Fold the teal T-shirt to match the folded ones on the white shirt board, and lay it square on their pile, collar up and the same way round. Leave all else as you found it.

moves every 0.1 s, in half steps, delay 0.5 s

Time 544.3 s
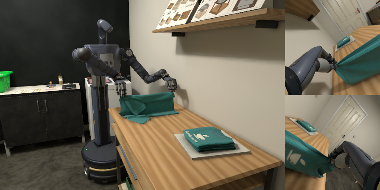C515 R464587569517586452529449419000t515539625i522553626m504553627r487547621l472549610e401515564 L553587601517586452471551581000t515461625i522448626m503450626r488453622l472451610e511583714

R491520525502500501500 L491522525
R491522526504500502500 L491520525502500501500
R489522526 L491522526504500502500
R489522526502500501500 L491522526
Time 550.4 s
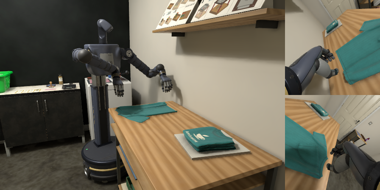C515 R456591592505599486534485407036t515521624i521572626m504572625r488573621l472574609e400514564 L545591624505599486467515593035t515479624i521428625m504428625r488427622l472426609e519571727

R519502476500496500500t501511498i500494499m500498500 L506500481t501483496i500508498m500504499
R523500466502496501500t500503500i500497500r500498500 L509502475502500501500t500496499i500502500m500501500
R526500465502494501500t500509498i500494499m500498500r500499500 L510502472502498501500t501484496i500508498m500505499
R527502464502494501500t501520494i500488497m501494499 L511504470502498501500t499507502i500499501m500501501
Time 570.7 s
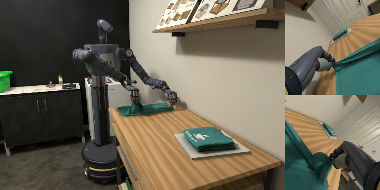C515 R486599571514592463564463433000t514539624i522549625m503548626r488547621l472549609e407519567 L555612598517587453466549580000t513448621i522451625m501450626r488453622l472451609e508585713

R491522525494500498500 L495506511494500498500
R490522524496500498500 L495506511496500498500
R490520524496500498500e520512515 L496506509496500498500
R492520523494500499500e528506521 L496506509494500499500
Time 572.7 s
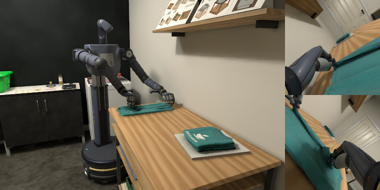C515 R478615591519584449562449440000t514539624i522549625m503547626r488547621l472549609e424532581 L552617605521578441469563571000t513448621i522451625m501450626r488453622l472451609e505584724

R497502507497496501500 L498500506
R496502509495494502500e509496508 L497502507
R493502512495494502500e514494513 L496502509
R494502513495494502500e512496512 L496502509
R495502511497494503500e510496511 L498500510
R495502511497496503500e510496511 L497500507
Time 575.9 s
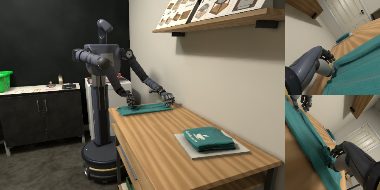C515 R476616596521581446568448448023t515528624i521566625m504565625r487566622l473568609e428531585 L551618609521578441469563571022t515472625i521435626m504434625r488434622l472433610e504584728

R496498520509500504500e488508488 L494494515506500502500
R496498520509500504500e489510491 L494494515507500503500
R496496520510500502500e489508491 L494492515508500501500
R495494517510500502500e486508487 L496490514508500501500
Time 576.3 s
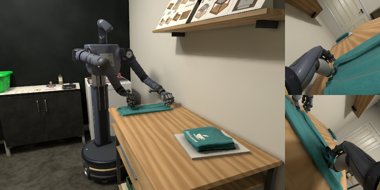C515 R475616600519584449569451446023t515528624i521566625m504565625r487566622l473568609e427532584 L550618612521579443468561573022t515472625i521435626m504434625r488434622l472433610e503584731

R495488517512500503500e486504487 L495484511507500503500
R495482515512500503500e483500484 L495480511509500504500
R496476514512502503500e479504482 L494476508511500505500
R495474511511502505500e473510477 L494472508511500505500
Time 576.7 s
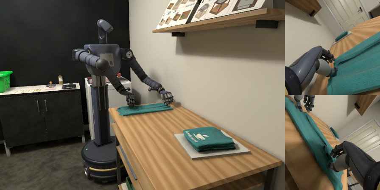C515 R474616605516588455570457443023t515528624i521566625m504565625r487566622l473568609e425534582 L549617616519583447467556576022t515472625i521435626m504434625r488434622l472433610e501583733

R493472506513502506500e473502477 L496470505512500503500
R493470501514502504500 L493468501514500504500
R493468495513502501500 L493466497515500506500
R491468492514502504500 L492466494515500506500
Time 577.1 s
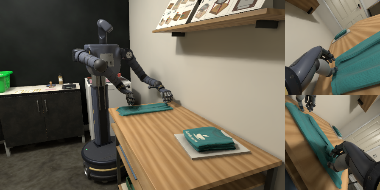C515 R473612609514592463571465439023t515528624i521566625m504565625r487566622l473568609e421535579 L547613619517587453466550580022t515472625i521435626m504434625r488434622l472433610e502582735

R490466487513504506500 L490464493515500505500
R491464485512504503500 L490462493515500505500
R489464484512502503500 L491462492513500506500
R487464484512502503500 L491464492513502506500
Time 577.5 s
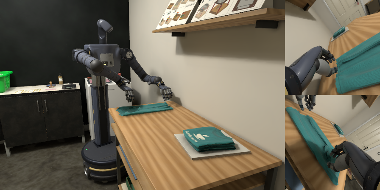C515 R472607610511595471571472435023t515528624i521566625m504565625r487566622l473568609e416533574 L546607620514591461464542583022t515472625i521435626m504434625r488434622l472433610e505581733

R490466483509502504500 L491466490513502506500
R490468483509502504500 L491468490512500503500
R493470482507502503500 L491472490509500504500
R492476483506502501500e479470489 L492476492507500503500
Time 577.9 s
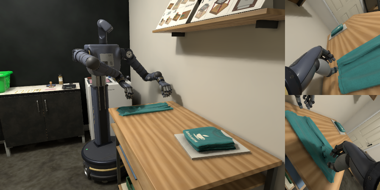C515 R470600608508598480570480431023t515528624i521566625m504565625r487566622l473568609e409527569 L544599619511595471463531587022t515472625i521435626m504434625r488434622l472433610e510579729

R495484491e489474495 L495486496
R497494497502500501500
R500500500 L500498500
hold
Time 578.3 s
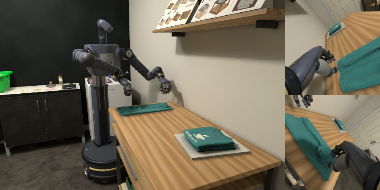C515 R467592604505599487569487429023t515528624i521566625m504565625r487566622l473568609e403521565 L542592617507598480462521590022t515472625i521435626m504434625r488434622l472433610e516576723

hold
B500500497
B500500492
B500500485
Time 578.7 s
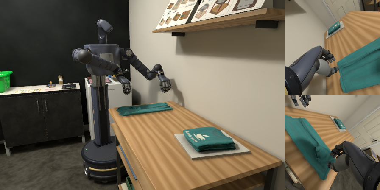C515 R466590602505599489569489429023t515528624i521566625m504565625r487566622l473568609e401518564 L541590616506598482462519590022t515472625i521435626m504434625r488434622l472433610e517575721

B500500478
L497500497 B500500472
B500500466
R498500499 B500500461
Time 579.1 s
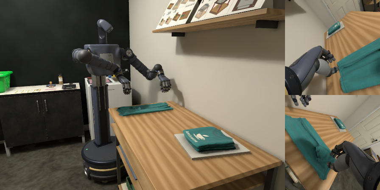C515 R466590602505599489569489428023t515528624i521566625m504565625r487566622l473568609e400518564 L541590616506598482462519591022t515472625i521435626m504434625r488434622l472433610e517575720

B500500455
B500500450
B500500445
L498500499 B500500441
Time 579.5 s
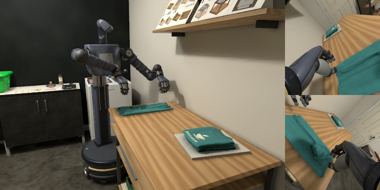C515 R460590598504599489564489424023t515528624i521566625m504565625r487566622l473568609e391518565 L536590606505598481469519593022t515472625i521435626m504434625r488434622l472433610e520576711

R498500499 B500500436
L498500499 B500500432
B500500428
B500500425
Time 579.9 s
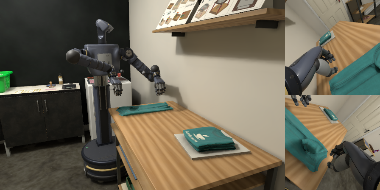C515 R447590591502599488552489416023t515528624i521566625m504565625r487566622l473568609e373518568 L523590588502598481482519596022t515472625i521435626m504434625r488434622l472433610e522576693

B500500422
B500500419
B500500417
L498498499 B500500415
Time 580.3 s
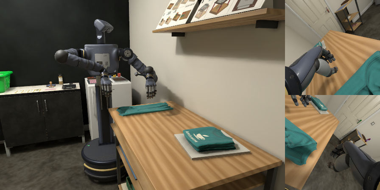C515 R428590584500599488535489407023t515528624i521566625m504565625r487566622l473568609e350518576 L502590567499598481501519598022t515472625i521435626m504434625r488434622l472433610e521576669

B500500414
R499498502500502500500 B500500413
B500500413
R499500502 B500500413
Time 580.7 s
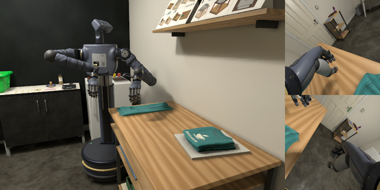C515 R404590581497599488512489401023t515528624i521566625m504565625r487566622l473568609e326518592 L472590547494598482524519595022t515472625i521435626m504434625r488434622l472433610e514576641

B500500414
B500500415
B500500417
B500500419
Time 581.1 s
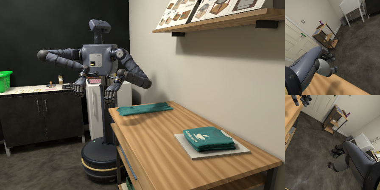C515 R377590584494599490486489402023t515528624i521566625m504565625r487566622l473568609e304518615 L434590533490598484547519586022t515472625i521435626m504434625r488434622l472433610e499576614

B500500421
B500500424
L502500501 B500500427
B500500431
